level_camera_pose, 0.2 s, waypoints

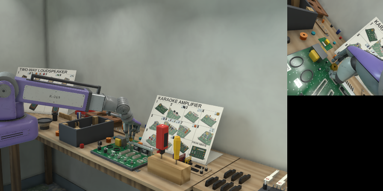R -58 569 1609, 0 100 -1, 43 1 90, 26, tips 15 28 122, 24 70 123, 6 69 123, -7 28 65, -17 31 56. Base. Camera 646, 1 21 98, 100 -3 0
R485642652500600499543501590026t500500500i500500500m500500500r500500500l500500500 B500500500

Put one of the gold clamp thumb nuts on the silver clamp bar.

R486642652500600500495500600029t500498500r499500503l500500505
